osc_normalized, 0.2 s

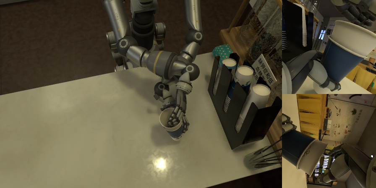R 785 -101 248, 24 -84 -49, 95 11 28, 67, tips 13 0 105, 17 80 106, 3 80 105, -10 81 102, -23 81 89. L 812 -53 113, 87 -36 -33, -47 -82 -34, 66, tips 13 2 104, 18 -77 105, 3 -77 105, -11 -75 102, -23 -72 92. Camera 1062 -298 1156, -40 12 -91, 24 97 2

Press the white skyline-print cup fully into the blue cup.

[0.008, 0.010, -0.032, 0.000, 0.000, 0.000, -0.60, 0.000, 0.035, 0.001, -0.001, -0.027, 0.002, 0.000, -0.018, -0.005, 0.001, -0.042, -0.001, 0.000, -0.026, 0.010, 0.000, 0.000, 0.000, 0.000, 0.000, 0.000, -0.26, 0.000, 0.000, 0.000, 0.000, 0.000, 0.000, 0.000, 0.000, 0.000, 0.000, 0.000, 0.000, 0.000, 0.000, 0.000]
